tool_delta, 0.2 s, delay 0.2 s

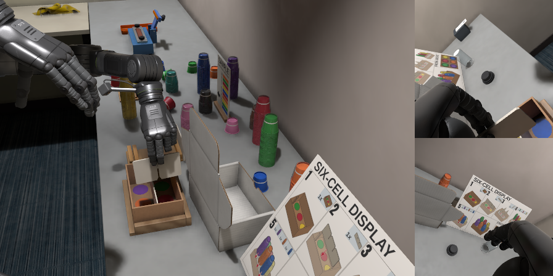R -240 306 590, 0 100 0, 100 0 -4, 96, tips 15 -12 123, 21 106 124, 4 106 125, -13 107 122, -28 104 102. L -120 581 818, 9 99 -5, -26 8 96, 0, tips 15 -37 124, 24 -51 125, 7 -51 125, -10 -42 56, -22 -41 51. Base. Camera 745, 0 54 84, 100 0 0

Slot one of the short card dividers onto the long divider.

R500500500 L511502511498498506500t501490497i499503499m499505498r500500500l500499500 B500500500
